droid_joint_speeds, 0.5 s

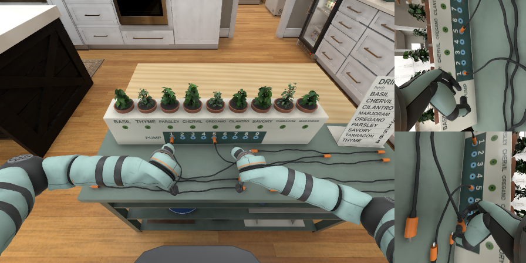R joints 36 42 -59 111 26 -90 53, 477 -182 831, 31 -52 -80, 84 55 -3, 0, tips 14 31 88, 18 50 91, 5 38 52. L joints 55 40 -75 120 49 -124 89, 444 133 897, 29 58 -77, -89 45 0, 8, tips 14 -25 90, 15 -54 91, 5 -37 62. Torso joints 286. Base. Head 0 45. Camera 117 -1 1411, 65 0 -76, 0 -100 0

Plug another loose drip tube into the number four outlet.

[0.24, 0.23, -0.16, 0.02, 0.20, 0.78, -0.67, 1.00, 0.001, 0.003, -0.003, 0.000, -0.003, -0.002, 0.000, 0.000, 0.000, 0.00, 0.00, 0.00, 0.00, 0.00, 0.00, 0.00, 0.90, 0.000, 0.000, 0.000, 0.000, 0.000, 0.000, 0.000, 0.000, 0.000, 0.000, 0.000, 0.000, 0.000, 0.00, 0.00]
